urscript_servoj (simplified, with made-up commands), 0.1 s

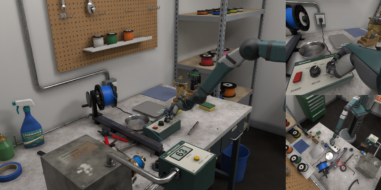R joints -34 81 66 -15 57, 649 449 878, 3 63 -77, 99 -13 -7, 13, tips 14 27 124, 15 64 125, 7 45 63. Torso joints 811. Base. Camera -544 971 1546, 88 -28 -37, -31 -95 -3
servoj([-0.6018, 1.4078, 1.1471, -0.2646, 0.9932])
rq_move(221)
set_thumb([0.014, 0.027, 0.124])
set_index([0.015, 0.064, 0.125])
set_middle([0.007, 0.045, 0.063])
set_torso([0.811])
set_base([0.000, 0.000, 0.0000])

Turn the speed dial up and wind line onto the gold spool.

servoj([-0.6021, 1.4103, 1.1391, -0.2529, 0.9920])
rq_move(255)
set_thumb([0.021, 0.064, 0.107])
set_index([0.021, 0.036, 0.113])
set_base([0.000, 0.000, -0.0003])
